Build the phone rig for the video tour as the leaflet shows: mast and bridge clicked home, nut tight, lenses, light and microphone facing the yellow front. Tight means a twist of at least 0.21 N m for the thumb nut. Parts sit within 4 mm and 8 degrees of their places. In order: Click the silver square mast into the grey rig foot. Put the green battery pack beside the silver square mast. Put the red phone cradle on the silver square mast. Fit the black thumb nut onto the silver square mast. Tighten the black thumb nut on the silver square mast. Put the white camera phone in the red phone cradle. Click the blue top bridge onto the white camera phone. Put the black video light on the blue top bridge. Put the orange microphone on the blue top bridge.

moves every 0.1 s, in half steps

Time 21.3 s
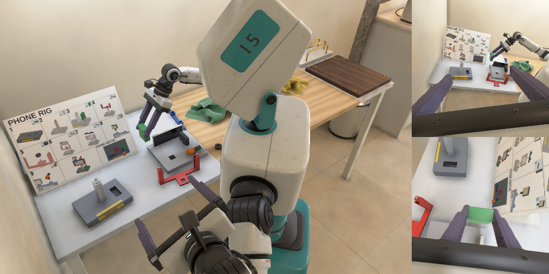C540 R435704499454582466440500580049e533670550 L478634359457535583576465555128e524682290

R484498389500494500500
R476498391500494500500
R468498392498494500500
R459500398498494502500
R453502399500494502500
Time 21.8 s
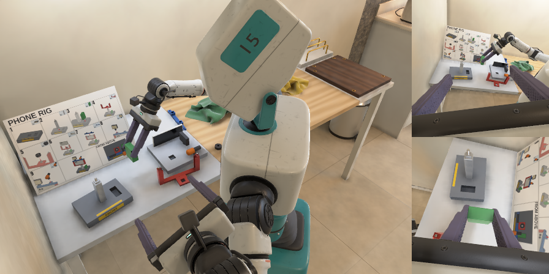C540 R426705470456582463436500577049e514675540 L478634359457535583576465555128e524682290

R449506401500494500500
R451514403500496500500
R456532414500496502500
R462546428500496502500
R476554457498496502500
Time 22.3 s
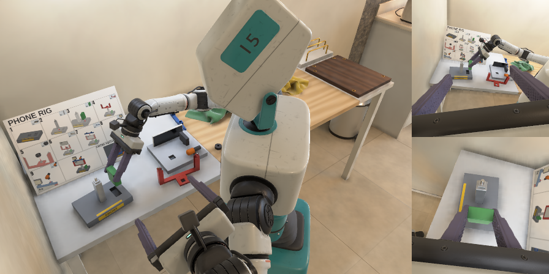C540 R415711448458582462433500574049e496678522 L478634359457535583576465555128e524682290

R489552481
R498532496
R500510500
hold
hold
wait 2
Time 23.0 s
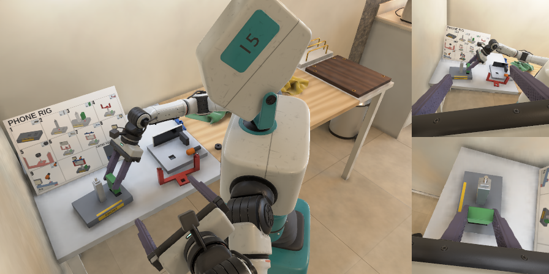C540 R413718446458582461432500573049e497681521 L478634359457535583576465555128e524682290

R500508500502500498500
R502514502
R502514500
R502510500502500500500
R500510500
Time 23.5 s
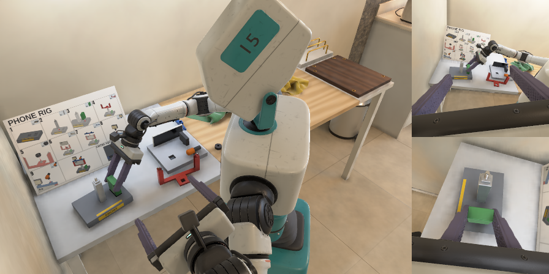C540 R414721446458583462432499573049e497682520 L478634359457535583576465555128e524682290

R500510500
R500514500
R500518502
R500520502
R500518502
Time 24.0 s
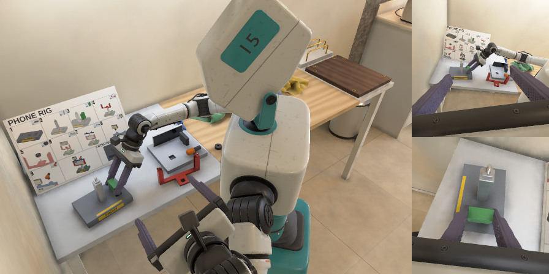C540 R414725446458583462432500573049e497684520 L478634359457535583576465555128e524682290

R500512502
hold
hold
R500506502502500498515
hold
hold
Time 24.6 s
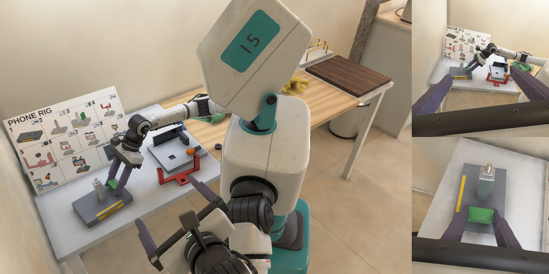C540 R414726446459583462432500573049e498684520 L478634359457535583576465555128e524682290

hold
R500504500500500500500
hold
hold
hold
R504476502
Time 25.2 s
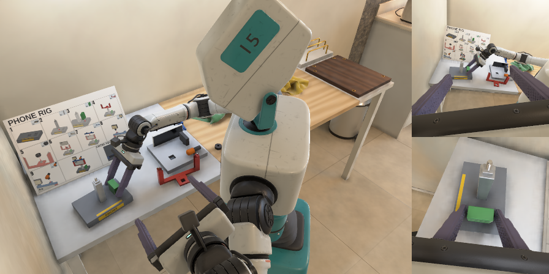C540 R414727446459583462432500573064e498684520 L478634359457535583576465555128e524682290

R508450506
R519434511
R533432514500500500503
R555448515
R573466516
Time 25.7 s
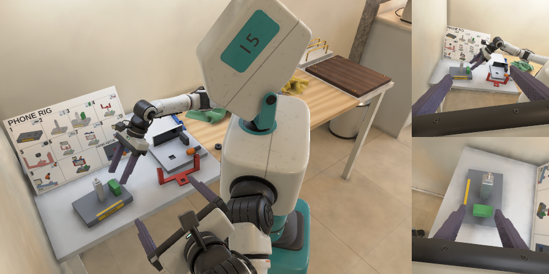C540 R421712449458582462432500574067e500679526 L478634359457535583576465555128e524682290

R577482514
R565492511
R538498506
hold
R502502500
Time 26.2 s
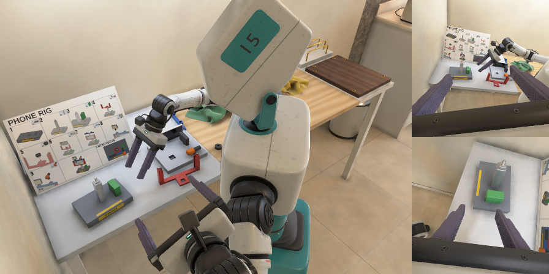C540 R435709451458582462432500574067e507679533 L478634359457535583576465555128e524682290

hold
hold
B500500495
B500500488
B500500479
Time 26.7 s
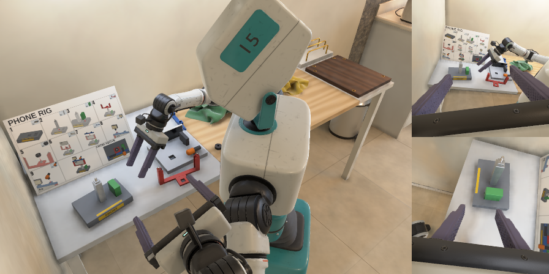C540 R436709454458583463434500575067e508679533 L477634361459535584578465553128e522682291

B500500471
R500500502 B500500463
L500500502 B500500456
B500500449
B500500442
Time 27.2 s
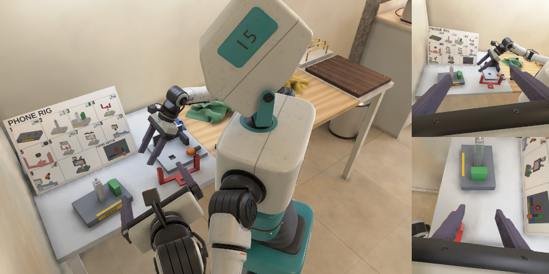C540 R443709472452583470447500585067e526678539 L469634374473535590585465540128e503682296

B500500436
B500500431
B500500427
R502500502 L498500502 B500500423
B500500420
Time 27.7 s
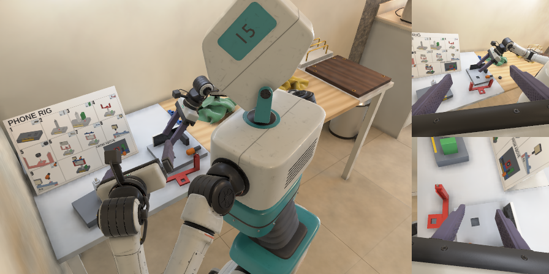C540 R463709500446583484472500596067e560678541 L460634398498535594593465515128e473682313

L500500500 B500500419
B500500418
B500500418
B500500418
B500500420
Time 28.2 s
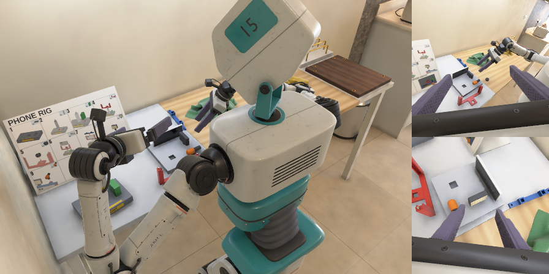C540 R493709523444583502503500600067e598678532 L459634427527535590593465486128e445682342

B500500423
B500500427
B500500431
R498500500 B500500436
B500500442
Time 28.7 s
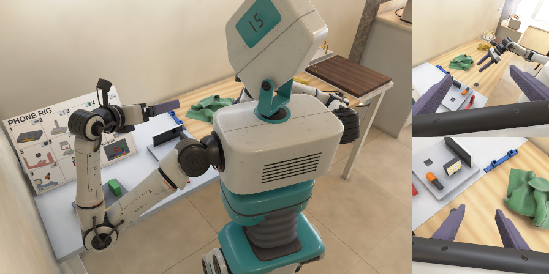C540 R522709534446583516529500596067e627679515 L465634450550535579586465462128e429682373

B500500449
B500500456
L500500498 B500500463
B500500471
R498500500 B500500480
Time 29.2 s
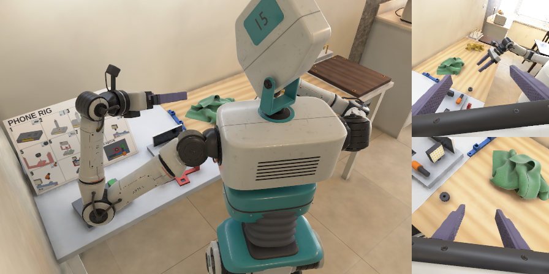C540 R540709537449583524542500591067e642678502 L471634462560535571579465450128e424682393

B500500488
R498500500 L498500498
hold
hold
hold
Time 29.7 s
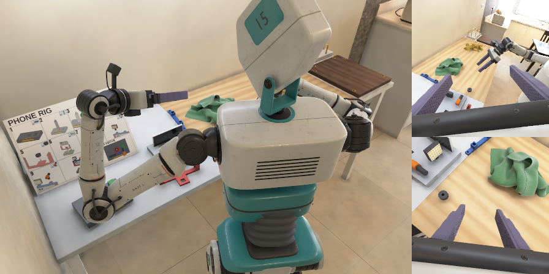C540 R541709537449583525543500590067e643678500 L471634463561535571579465449128e424682395

R479506485495496490500
R456510468491492480500
R438514455489490471500
R434518451488490467500
R434522451486488467500
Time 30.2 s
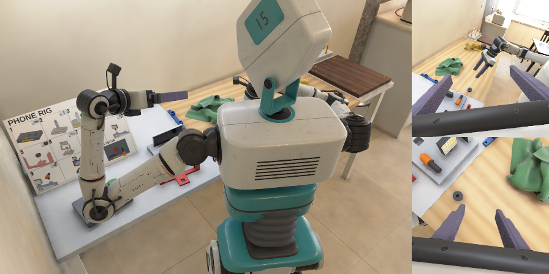C540 R527713527468594513536500593067e623674509 L471634463561535571579465449128e424682395

R434526451486488467500
R438532453490488465500
R444540455490488467500
R460548468491490472500
R479550481495492478500
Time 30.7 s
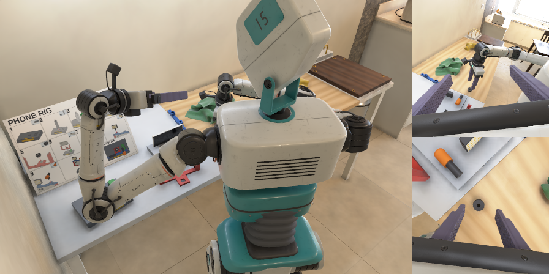C540 R514724516497600501526500597067e591669509 L471634463561535571579465449128e423682395

R492532492497496488500
R498512498
hold
hold
R500516500502500500500
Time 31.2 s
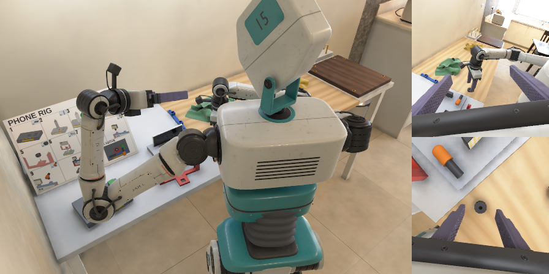C540 R513727516500600500525500597067e587670508 L471634463561535571579465449128e424682395

R500534500
R500538500
R500534502
R500526502
R500520500
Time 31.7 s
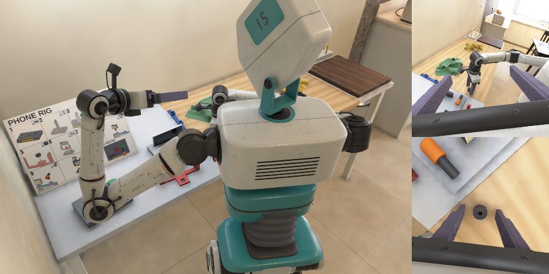C540 R513735516500600500525500597067e587673507 L471634463561535571579465449128e424682395

hold
R502504500
hold
R500500500500500502460
R498500500500500502460
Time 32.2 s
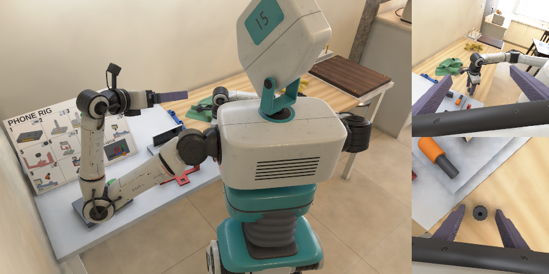C540 R513737516499600500525500597067e588674507 L471634463561535571579465449128e424682395

R500500500500500500460
hold
R500500500500500500460
R500500500500500500463
hold
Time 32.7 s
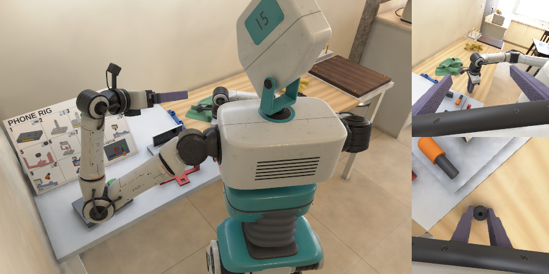C540 R513737516500600500525500597030e588674507 L471634463561535571579465449128e424682395

hold
hold
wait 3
R502472500
R508446500
R532432504
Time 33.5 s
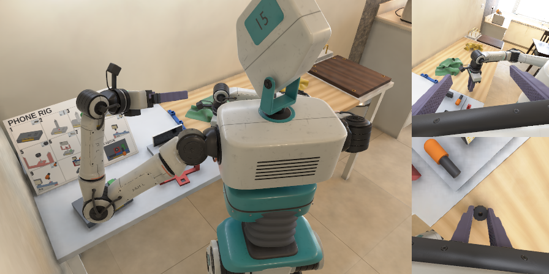C540 R514733516499600501525500597029e589672508 L471634463561535571579465449128e424682395

R558430507
R578436510e571454524
R584444510e583436522
R580454508e575448514
R566464507e564464505
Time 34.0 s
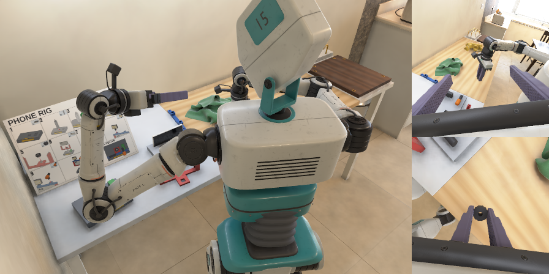C540 R533715518499600501525499597029e608660513 L471634463561535571579465449128e424683395

R540480504
hold
hold
hold
hold
hold
